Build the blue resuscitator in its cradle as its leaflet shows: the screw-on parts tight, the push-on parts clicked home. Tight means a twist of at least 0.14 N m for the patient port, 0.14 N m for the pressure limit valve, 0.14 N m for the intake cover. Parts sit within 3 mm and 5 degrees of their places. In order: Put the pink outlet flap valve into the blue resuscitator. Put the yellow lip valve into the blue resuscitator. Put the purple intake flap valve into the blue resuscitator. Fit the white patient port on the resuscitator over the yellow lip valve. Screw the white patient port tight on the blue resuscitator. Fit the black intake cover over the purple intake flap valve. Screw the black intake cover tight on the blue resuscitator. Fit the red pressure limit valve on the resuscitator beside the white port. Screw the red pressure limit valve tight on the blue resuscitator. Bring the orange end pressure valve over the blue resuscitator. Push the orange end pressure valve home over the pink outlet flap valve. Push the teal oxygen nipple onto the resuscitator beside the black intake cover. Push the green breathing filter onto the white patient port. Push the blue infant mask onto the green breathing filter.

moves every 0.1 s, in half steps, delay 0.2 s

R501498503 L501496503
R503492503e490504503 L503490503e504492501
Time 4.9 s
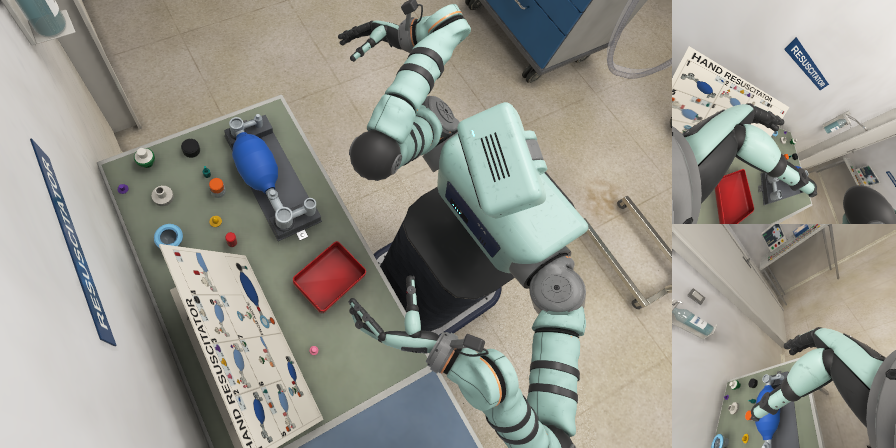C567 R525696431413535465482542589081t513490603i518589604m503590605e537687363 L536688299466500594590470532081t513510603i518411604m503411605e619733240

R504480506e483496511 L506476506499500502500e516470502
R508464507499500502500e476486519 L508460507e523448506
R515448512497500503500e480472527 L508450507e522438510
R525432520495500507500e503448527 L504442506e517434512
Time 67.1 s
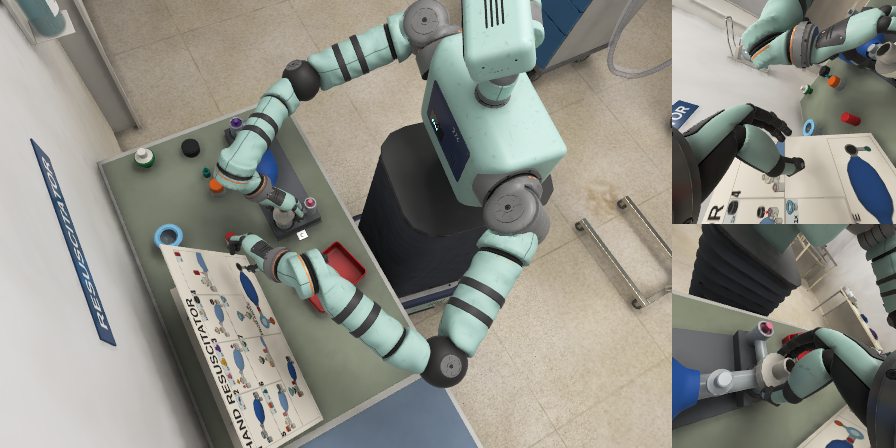C567 R493765367501600500595499470048t512509605i520568605m506569605e502728436 L475738329457590496565528429035t513484605i520437605m505437605e569719277

Rt502521497i499491499m500490498
Rt502519497
Rt502520497i499489499m499489498
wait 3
R501498503500518500500e503516510
R501498503499552502500
R501498503499580502500
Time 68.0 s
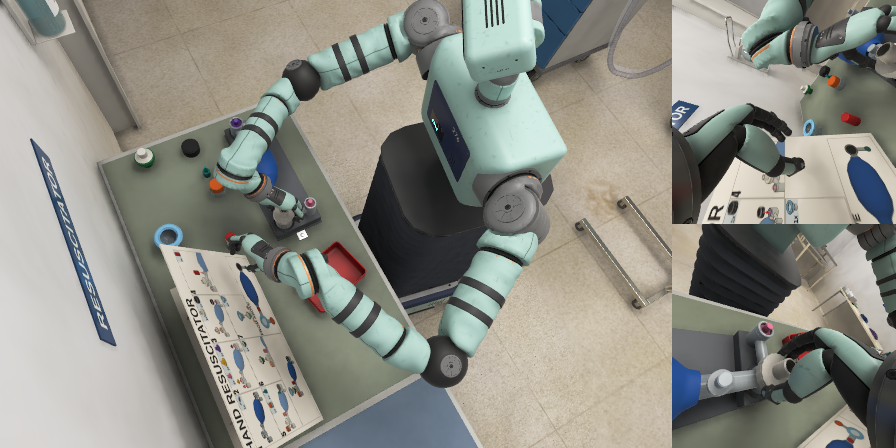C567 R493765367501600500595499470044t513511605i520567605m505568605e502728436 L475738329457590496565528429035t513484605i520437605m505437605e569719277

R501498503500598500500
R501500504498606499500e516544574
R501500504497610501500
R501498503497610501500e520530552
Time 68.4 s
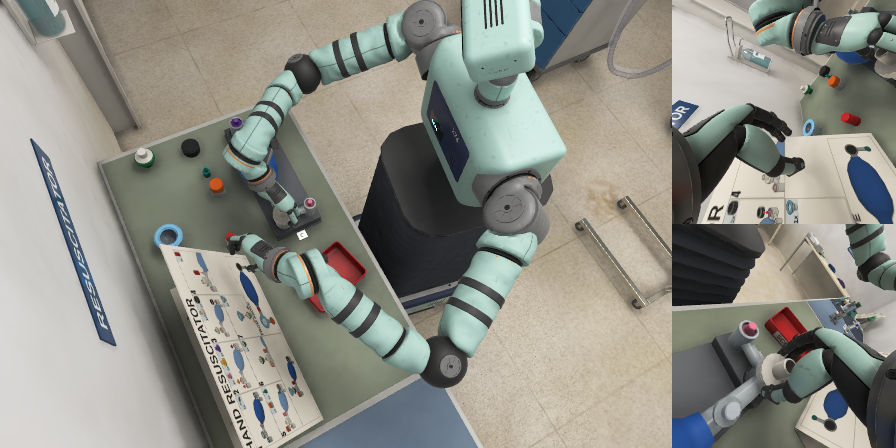C567 R493765367500600501566501425044t513510605i520567605m505568605e503736448 L474738329457590496565528429035t513484605i520437605m505437605e569719277

R503500503498608499500
R503500503498608499500e514522509
R501500503500608500500
R501500503500608500500t500520497m501489498e513522462
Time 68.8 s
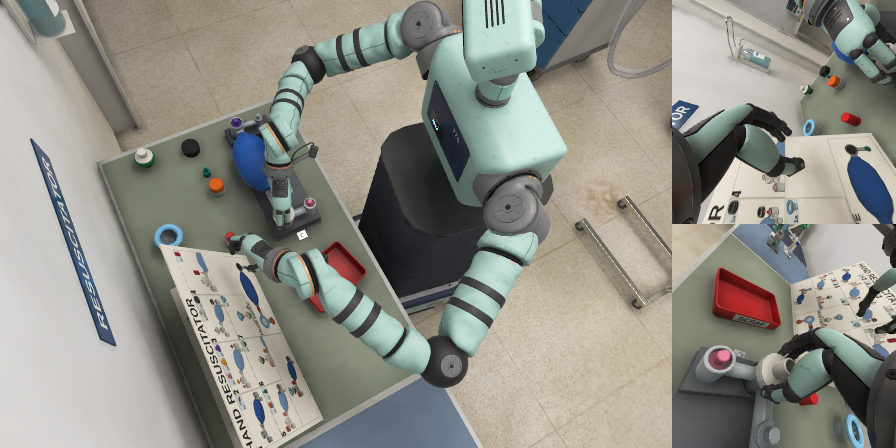C567 R493765367500600500490500400044t513511605i520567605m505568605e507742459 L475738329457590496565528429035t513484605i520437605m505437605e569719277

R501500504499610502500
R501498503499604502500
R501498503501594503500
R501498503501568503500
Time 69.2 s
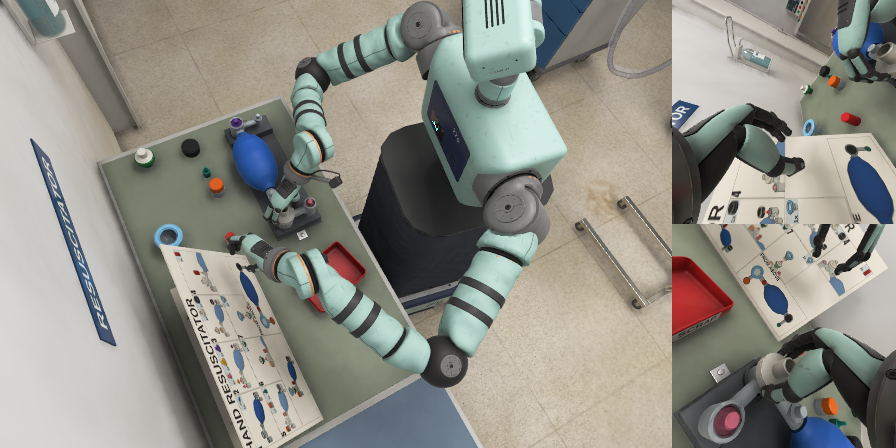C567 R493765367500600499420499440044t514511605i520568605m506568605e510747452 L475738329457590496565528429035t513484605i520437605m505437605e569719277

R503498503501530503500
R502498505
R502498505500500500500
hold
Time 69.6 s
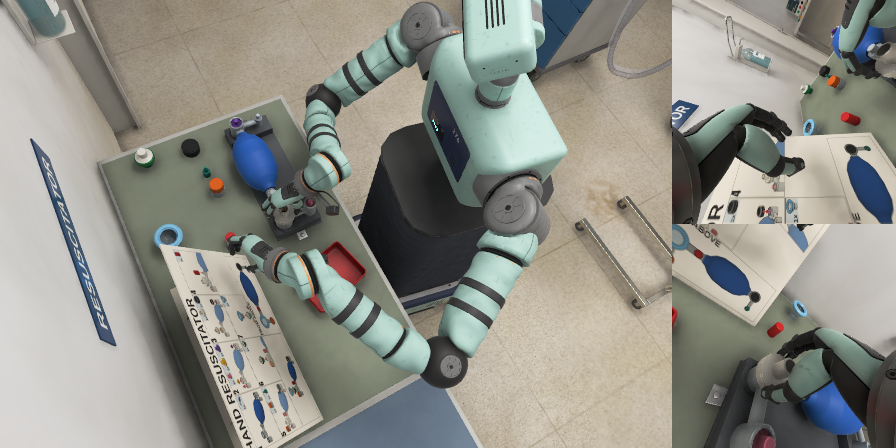C567 R493765367499600499401498485044t513511605i520567605m506568605e516753439 L475738329457590496565528429035t513484605i520437605m505437605e569719277

R501496503
hold
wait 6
R502498505500502500500t501514498i499493499m499493499
R502498505500504500500t500504500i500498500m500498500
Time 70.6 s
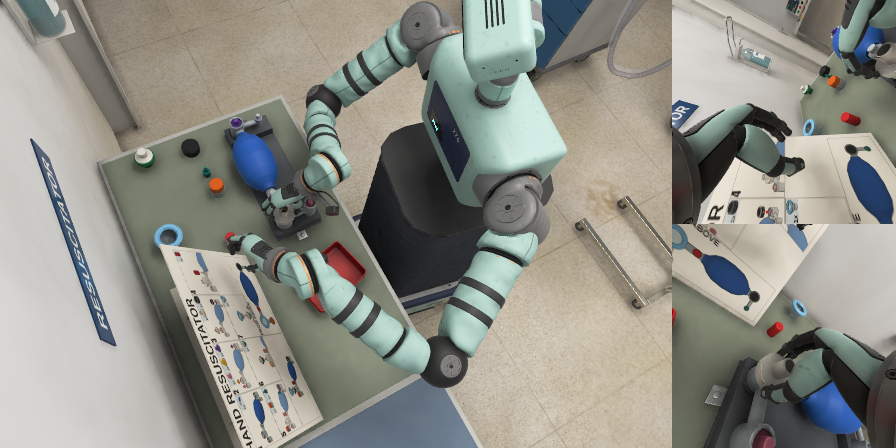C567 R493765367499600499401499485044t513510605i520567605m506568605e516753439 L475738329457590496565528429035t513484605i520437605m505437605e569719277

R502498505500504500500t500499500i500501500m500501500
R502498505500496500500t500499500i500501500m500501500
R501498503500464500500t500498500i500502500m500502500
R501498503500430500500t499498500i500502500m500502500
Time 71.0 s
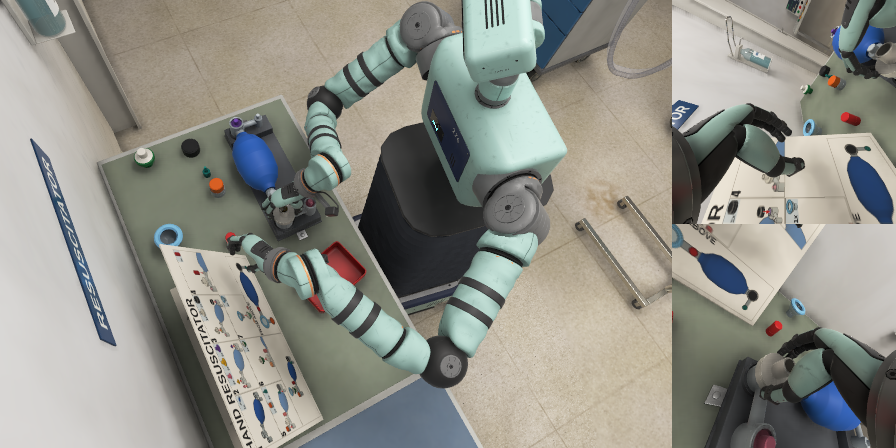C567 R493765367499600499401499486047t513509605i521569606m506569606e517753438 L475738329457590496565528429035t513484605i520437605m505437605e569719277

R501498504501408498500t499494500i500506500m500506500
R501496503501396498500i499505500m500505500
R501496503498390499500t500497500
R501496503498390499500
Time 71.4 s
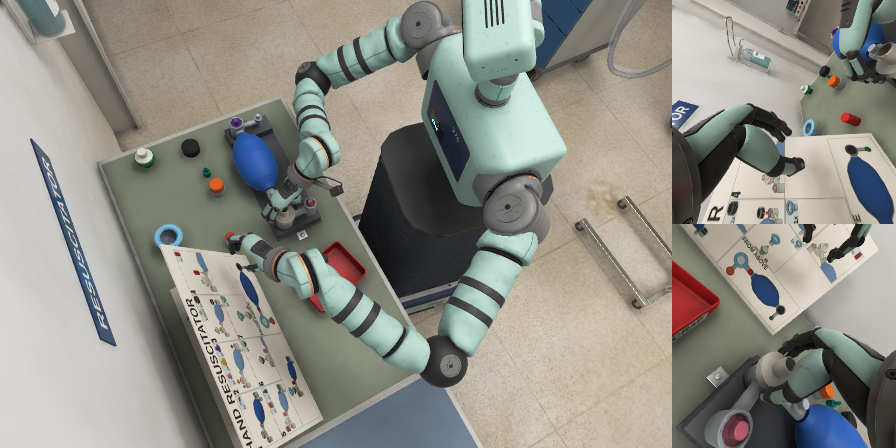C567 R493765367500600500423500437055t513505605i521573606m506573606e509746451 L474738329457590496565528429035t513484605i520437605m505437605e569719277

R502496501498392499500e489480517
R500496500499392497500
R500494500499390497500e486480467
R502496501498392499500
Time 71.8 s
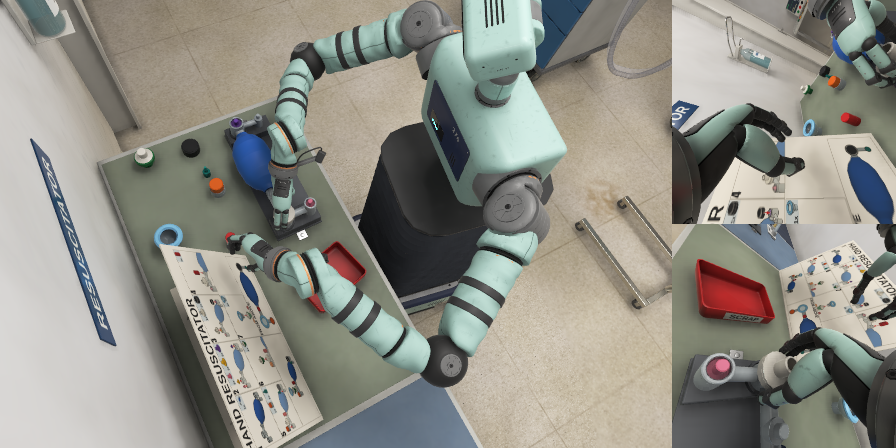C567 R494766368500600501494501400059t513504605i520575606m506575606e506741460 L475738329457590496565528429035t513484605i520437605m505437605e569719277

R502496501498392499500
R502494501500392500500
R504494501500402500500
R504496501500418500500
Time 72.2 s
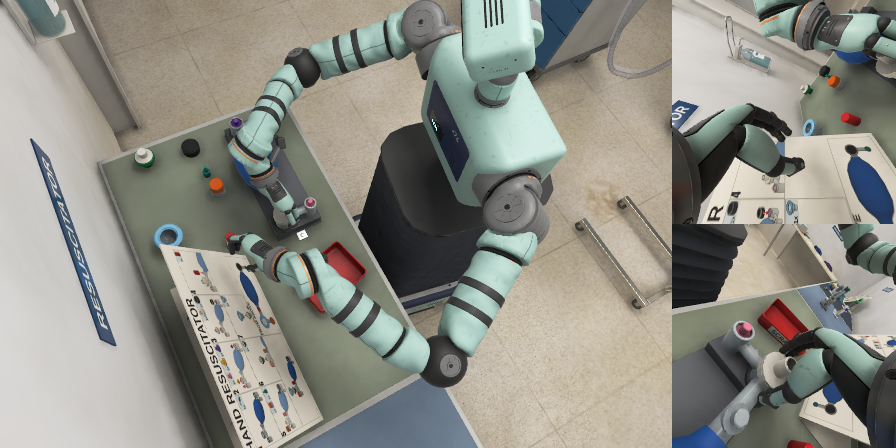C567 R493765368500600500570500428059t513504605i520575606m506575606e502735450 L474738329457590496565528429035t513484605i520437605m505437605e569719277

R502496501500450500500
hold
R503496503499498502500
R502498505
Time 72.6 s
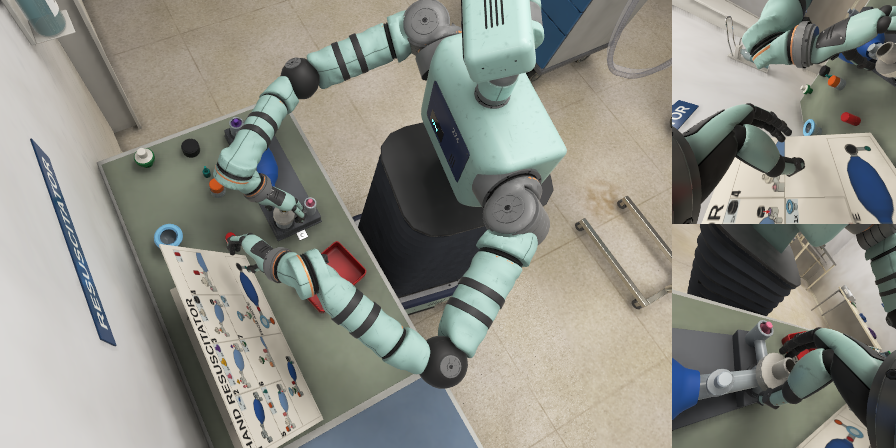C567 R493765367501600500596499470059t513504605i520575606m506575606e501727436 L475738329457590496565528429035t513484605i520437605m505437605e569719277

hold
Rt500501500i500498500m500497500
R502498501t500503500i500496500m500495500
hold
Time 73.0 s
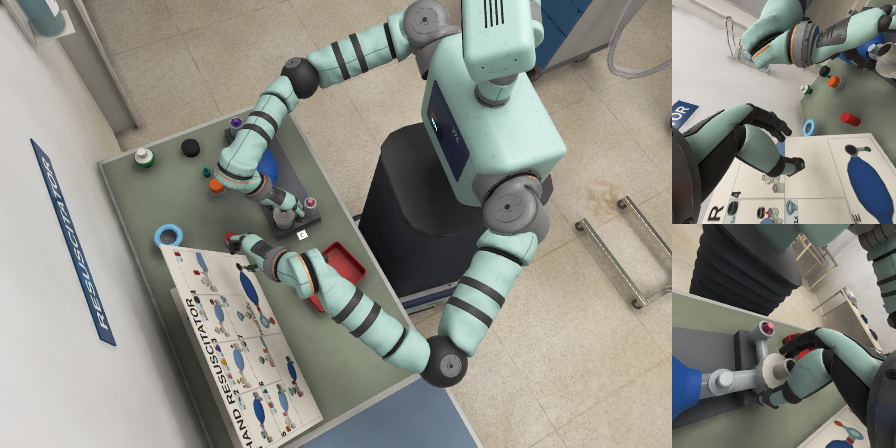C567 R493765367500600500596500471059t513504605i520575605m506575606e501727436 L474738329457590496565528429035t513484605i520437605m505437605e569719277

R501498503t500503500i500496500m500495500
Rt500503500i500496500m500495500
Rt499503500i500496500m500494500
Rt499503500i500495500m500500499
Rt500499500i500495500
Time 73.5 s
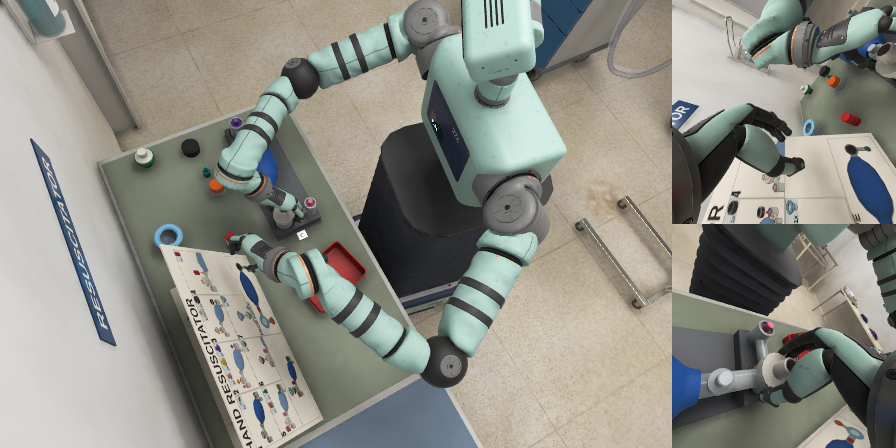C567 R493765367500600500596500470051t513507605i520570605m506570606e501727436 L475738329457590496565528429035t513484605i520437605m505437605e569719277

Ri500500499m500498499
Rt500507499i500497499m499493499
Rt501515498i499493499m499490498
Rt501520497i499490499m499489498
hold
Rt500519498i499489499m500487498
hold
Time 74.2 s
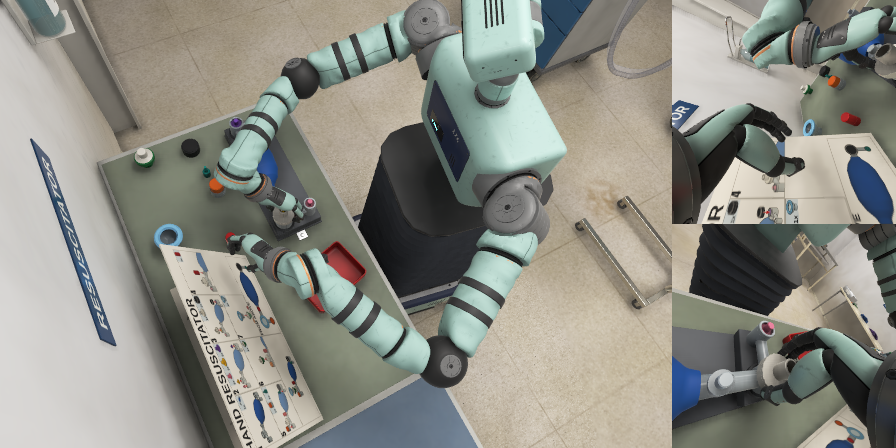C567 R493765367500600500596500470045t513509605i520566605m505567605e501728436 L475738329457590496565528429035t513484605i520437605m505437605e569719277

hold
Rt501520497m500488497
hold
R501498503500506500500
R501498503500536500500
R501498503500568500500e505536553
R501498504500590500500
R501498504500604500500
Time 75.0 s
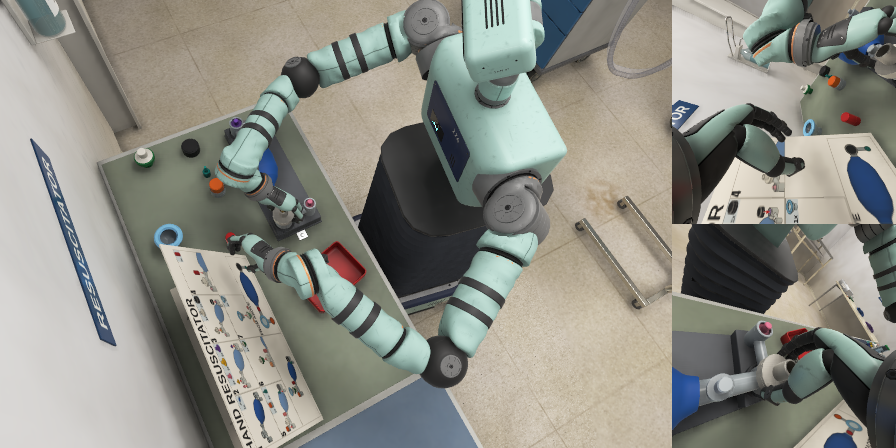C567 R494765367500600500591500459045t513509605i520566605m505567605e501729439 L475738329457590496565528429035t513484605i520437605m505437605e569719277

R499498504499608502500e515534571
R499498504497608501500
R501498504498610499500
R500498506498610499500e511516523
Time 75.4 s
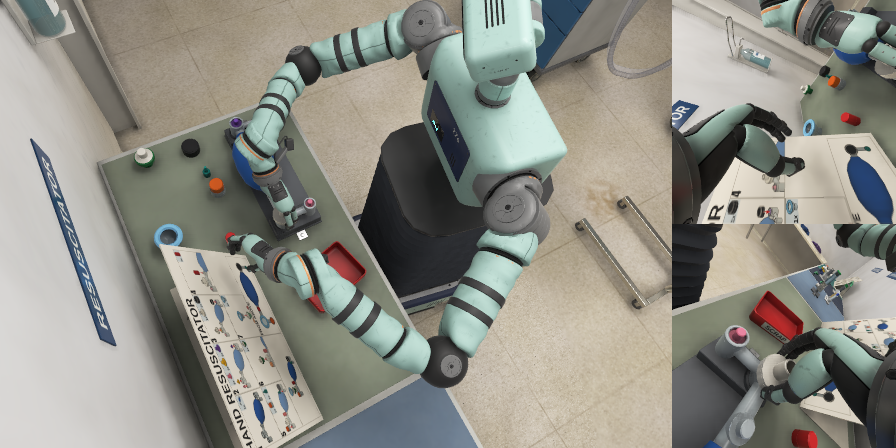C567 R494765367500600501540501408045t513510605i520566605m505567605e503737455 L475738329457590496565528429035t513484605i520437605m505437605e569719277

R500498506499608502500
R501498504499608502500
R501498504500610500500t499518497m500486497e509520450
R502498505500608500500
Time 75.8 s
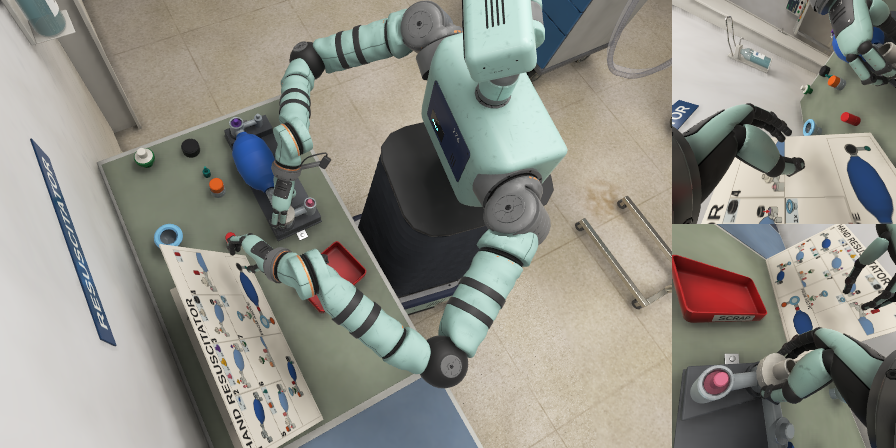C567 R493765367500600501460500408045t514510605i520567605m506568605e505740460 L475738329457590496565528429035t513484605i520437605m505437605e569719277

R502498505501598503500
R502496505501582503500
R502496505501550503500
hold
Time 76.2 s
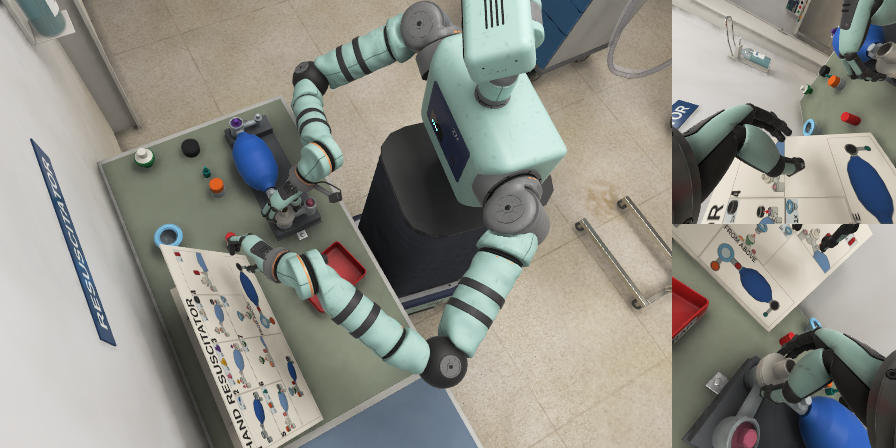C567 R493766367500600500407500464045t514510605i520567605m506568605e508745447 L474739329457590496565528429035t513484605i520437605m505437605e569719277

hold
R502496505500500500500
hold
R503496503
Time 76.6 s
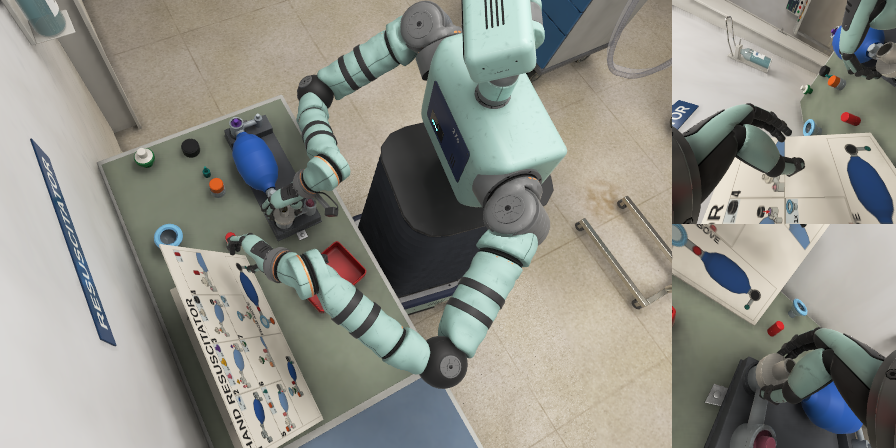C567 R493766367499600500401499485045t514509605i520566605m506567606e511747441 L474738329457590496565528429035t513484605i520437605m505437605e569719277

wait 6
Rt498518498m499488497
R502498505500502500500t499509500i499495500m500494499
R502498505500504500500t500499500i500501500m501500500
Rm500501500
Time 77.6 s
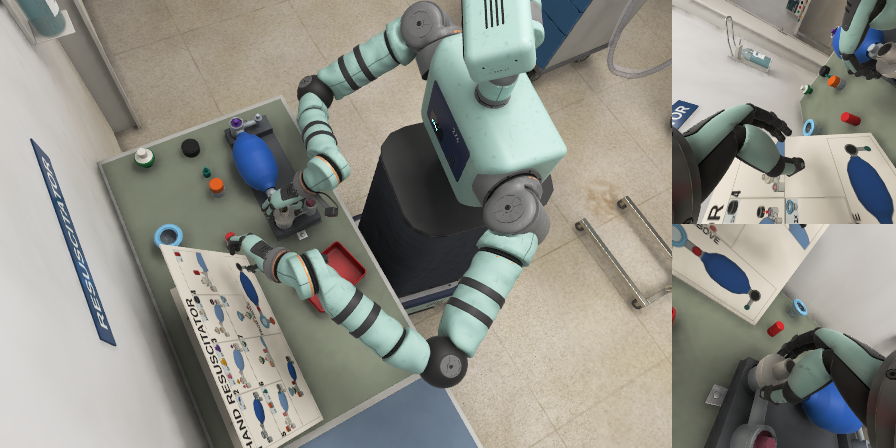C567 R493766367499600500401499486045t514509605i520566606m506567606e511747441 L474738329457590496565528429035t513484605i520437605m505437605e569719277

R504498506500496500500t500499500i500502500m500502500
R505498504500468500500t500499500i500502500m500502500
R503496503501436498500t500497500i500503500m500503500
R501496504501412498500t499495500i499507500m499506500
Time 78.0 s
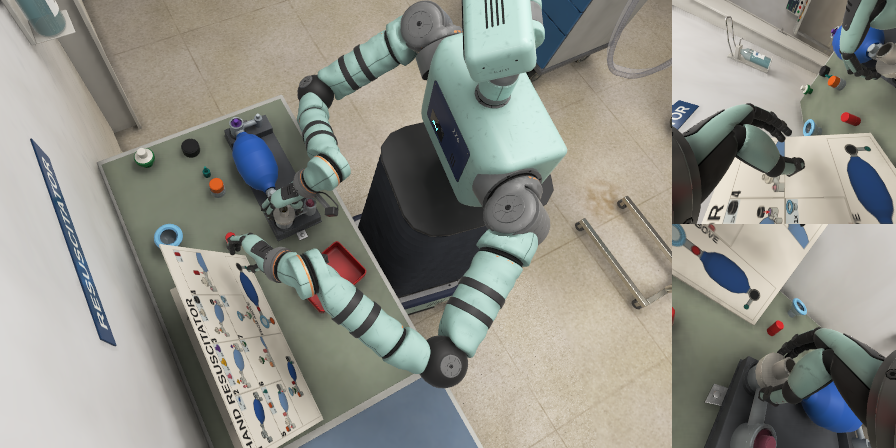C567 R493766367499600500403499477050t514507605i521569606m506570606e510746443 L475738329457590496565528429035t513484605i520437605m505437605e569719277

R501496503500398500500t499497500i499507500
R501494503498392499500i499504500m499503500
R501494503498392499500
R502496501498390499500i500499500
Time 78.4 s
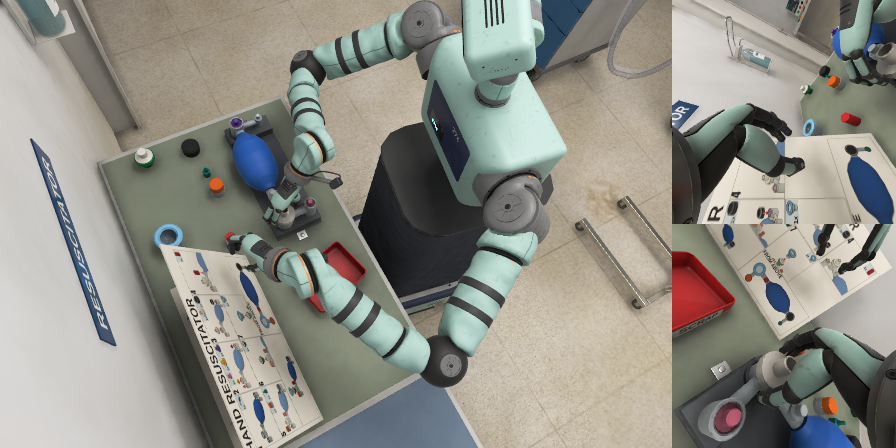C567 R493766368500600501443501418060t513503605i520576606m506575606e505740458 L475738329457590496565528429035t513484605i520437605m505437605e569719277

R500496500499390497500e491484497
R500494500499392497500
R502494501499392497500
R502496501498392499500e490478433
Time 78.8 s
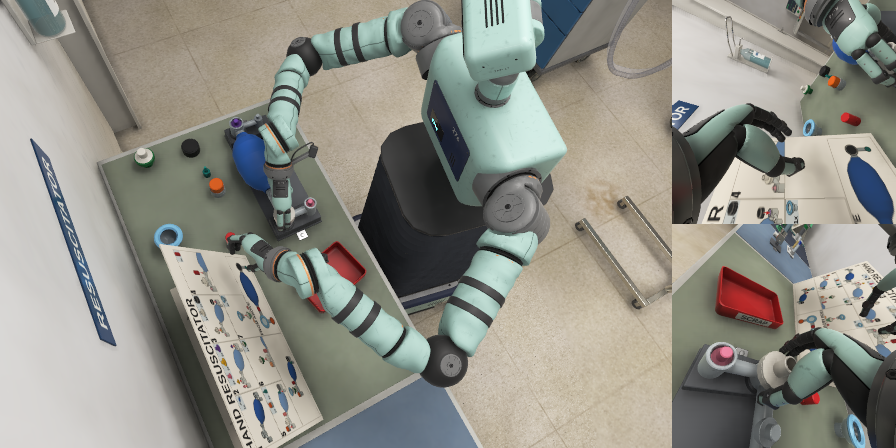C567 R493766368500600501512501401059t513503605i520575606m505575606e504737460 L474738329457590496565528429035t513484605i520437605m505437605e569719277

R504496501498394499500
R504496501500404500500
R502496501500422500500
R502496501499456502500
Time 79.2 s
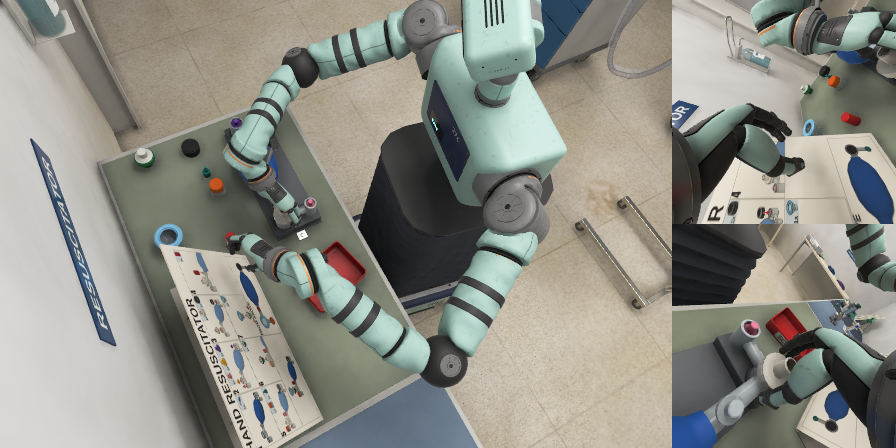C567 R493765368501600500580500439059t513503605i520575606m505575606e501732448 L474738329457590496565528429035t513484605i520437605m505437605e569719277

R504496501499486502500
hold
hold
Rt500502500i500499500m500497500
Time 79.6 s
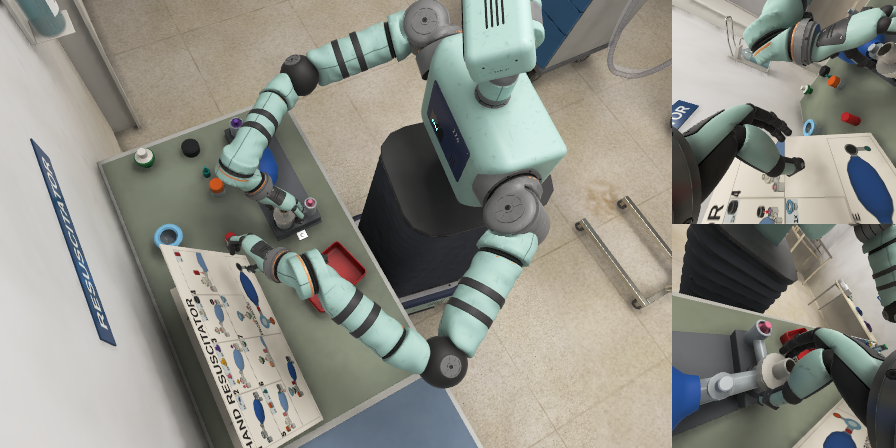C567 R494765367500600500593500464059t513503605i520575606m505575606e501727439 L475738329457590496565528429035t513484605i520437605m505437605e569719277

Rt500504500i500497500m500495500
R502498501
Rt500504500i500497500m500495500
R501498503t500504500i500497500m500495500
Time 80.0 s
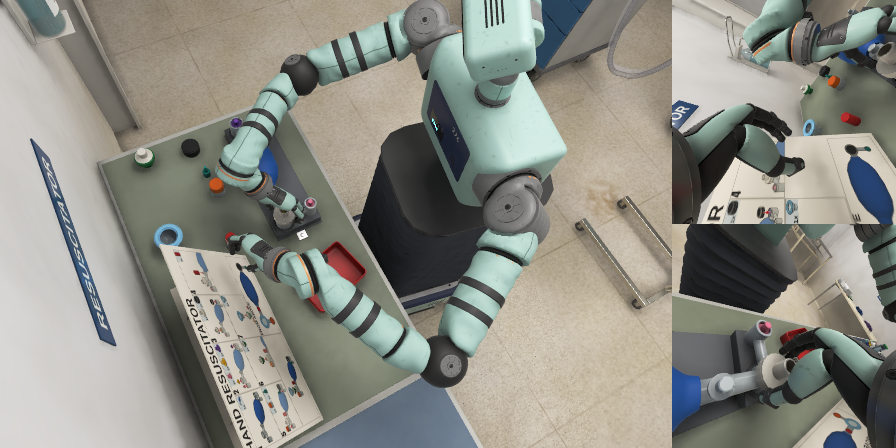C567 R494765367500600500593500464055t513505605i520574606m505572606e501727439 L474738329457590496565528429035t513484605i520437605m505437605e569719277

Rt500504500i500497500m500495500
Rt500504500i500496500m500499500
R501496503500504500500t500499500
R501498503500530500500i500496500m500500499
R501498503500562500500t500504500i500499500m500496499
R501498504500586500500t500513499i500497500m500493499
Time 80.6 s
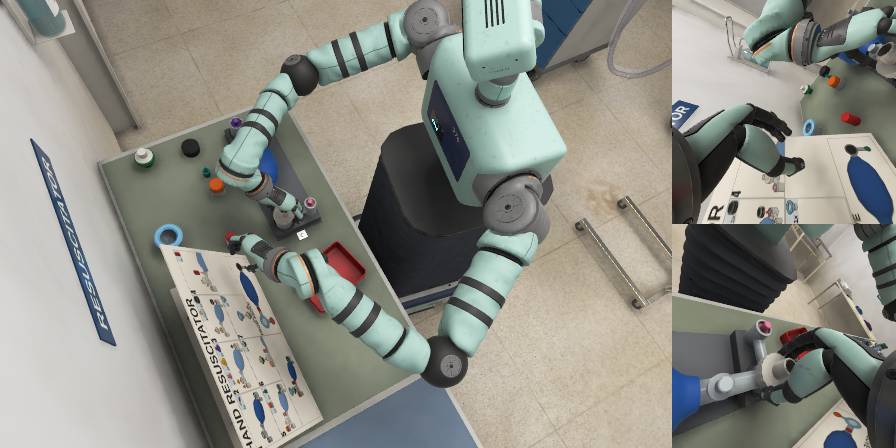C567 R493765367500600500593500463049t513508605i520569606m505569606e501727439 L475738329457590496565528429035t513484605i520437605m505437605e569719277

R501498504500600500500t501520497i499493499m500490498e510534574
R501498503499608502500t501519497i499491498m500489497
R501496503499610502500t501519497i499489498m500486497e511520557
R501498503498608499500t501518497
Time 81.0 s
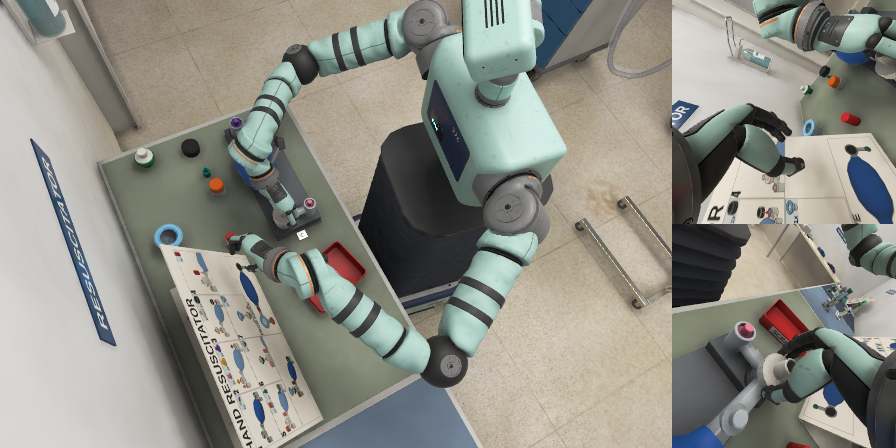C567 R493766367500600501555501417045t513511605i520568606m505569606e502733452 L475738329457590496565528429035t513484605i520437605m505437605e569719277

R501498503498608499500e508514518
R501498504499608502500
R501498504499608502500
R501498504499608502500
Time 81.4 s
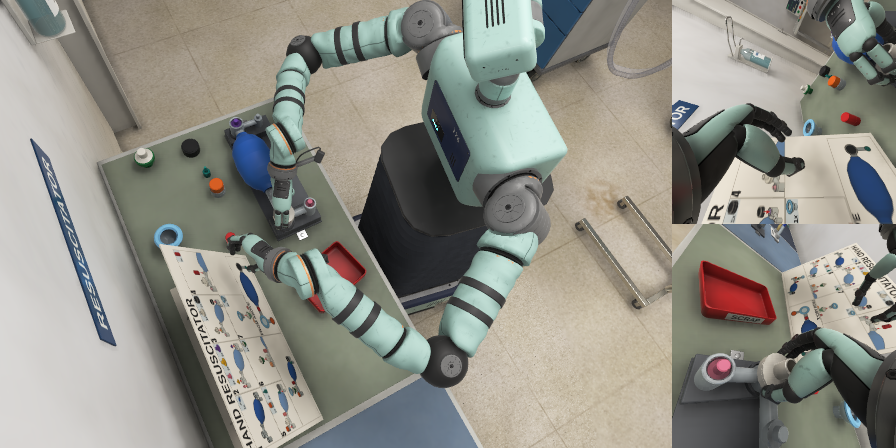C567 R494766367500600501476501403044t513511604i520568605m506569605e504737461 L475738329457590496565528429035t513484605i520437605m505437605e569719277

R501496504499606502500
R501496504501596503500
R502496505501578503500e518520432
R502496505501544503500
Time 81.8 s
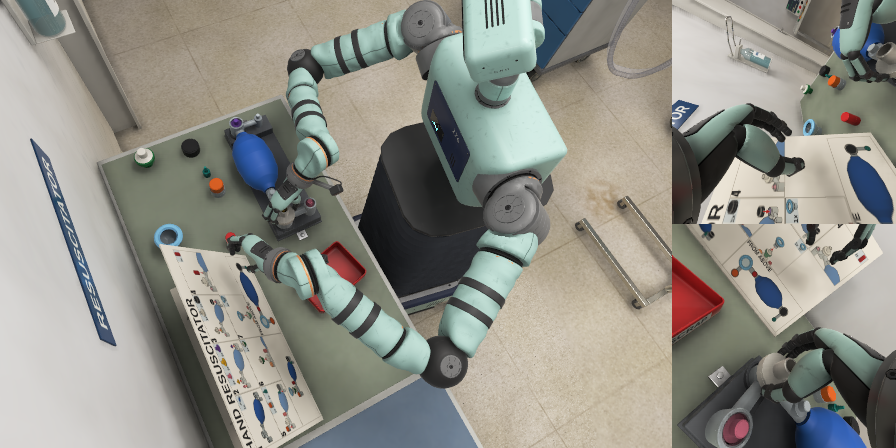C567 R493766367501600500409501458044t514511605i521568605m506569605e505740447 L474738329457590496565528429035t513484605i520437605m505437605e569719277

hold
hold
hold
R503496503500500500500
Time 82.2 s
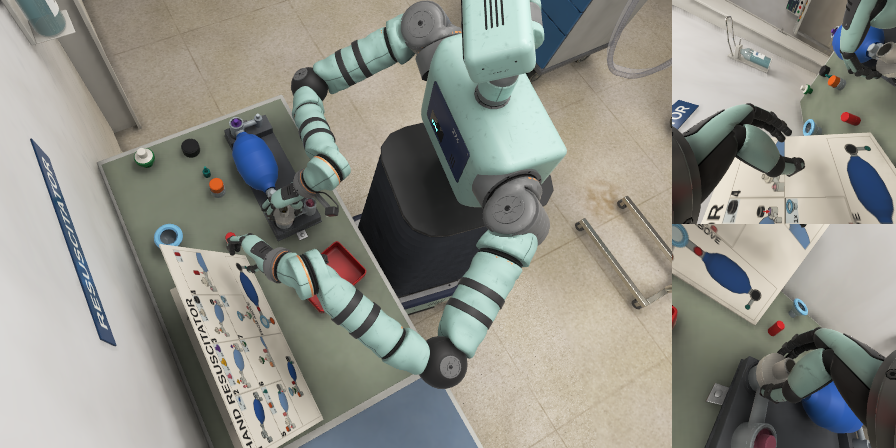C567 R493766367500600500401500485044t515511605i521568605m506568605e507742443 L474738329457590496565528429035t513484605i520437605m505437605e569719277

hold
hold
hold
R502496505502502501500t498516497i499491499m499489497
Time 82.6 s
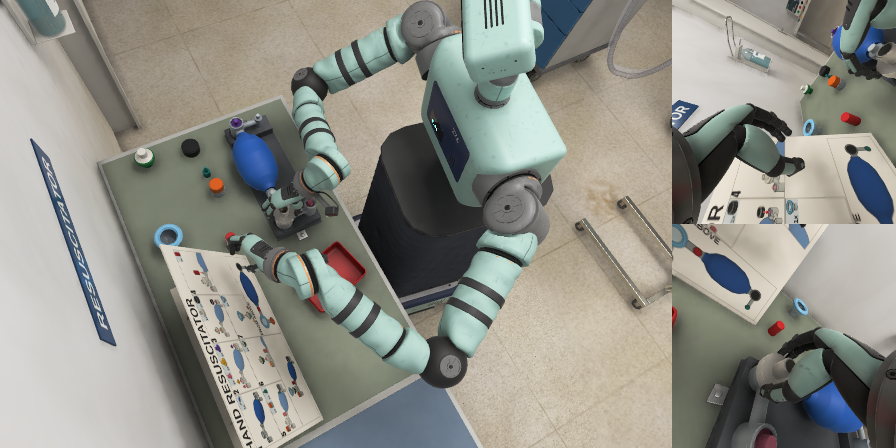C567 R493766367500600499401500485044t515511605i521568605m506568605e507742442 L474738329457590496565528429035t513484605i520437605m505437605e569719277

Rt499507499i499496500m500495499
R502498505502502501500t500499500i500501500m500501500
R502498505502494501500t500499500
R502496505502464501500t500499500i500502500m500502500
